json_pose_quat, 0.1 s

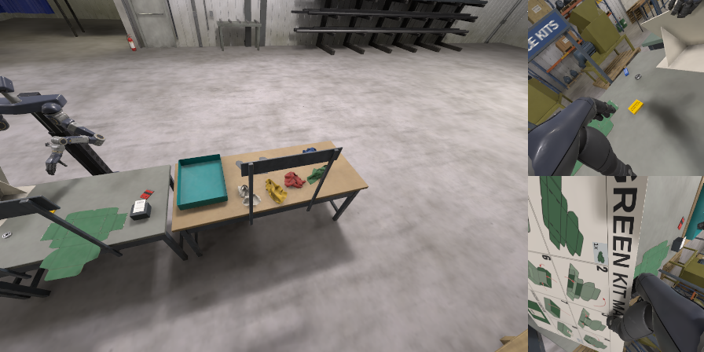R 607 -232 243, 76 -33 -56, 1 87 -50, 3, tips 14 35 124, 21 53 125, 8 53 125, -13 52 122, -27 52 109. L 516 213 238, 19 -9 -98, -88 43 -21, 96, tips 15 12 123, 21 -106 124, 4 -106 125, -13 -107 122, -28 -104 102. Base. Camera 1934 1504 1381, -62 22 -75, 28 96 5
{"right": {"position": [0.607, -0.232, 0.243], "rotation": [0.407, -0.106, 0.876, -0.235], "gripper": 0.003, "thumb": [0.014, 0.035, 0.124], "index": [0.021, 0.053, 0.125], "middle": [0.008, 0.053, 0.125], "ring": [-0.013, 0.052, 0.122], "little": [-0.027, 0.052, 0.109]}, "left": {"position": [0.516, 0.213, 0.238], "rotation": [0.054, -0.528, 0.843, -0.089], "gripper": 0.096, "thumb": [0.015, 0.012, 0.123], "index": [0.021, -0.106, 0.124], "middle": [0.004, -0.106, 0.125], "ring": [-0.013, -0.107, 0.122], "little": [-0.028, -0.104, 0.102]}, "base": [0.000, 0.000, 0.000]}

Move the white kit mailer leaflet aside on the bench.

{"right": {"position": [0.607, -0.222, 0.259], "rotation": [0.408, -0.106, 0.876, -0.235], "gripper": 0.020, "thumb": [0.015, 0.024, 0.124], "index": [0.021, 0.068, 0.126], "middle": [0.008, 0.065, 0.126], "ring": [-0.012, 0.066, 0.122], "little": [-0.028, 0.067, 0.109]}, "left": {"position": [0.575, 0.208, 0.234], "rotation": [0.086, -0.568, 0.810, -0.120]}}
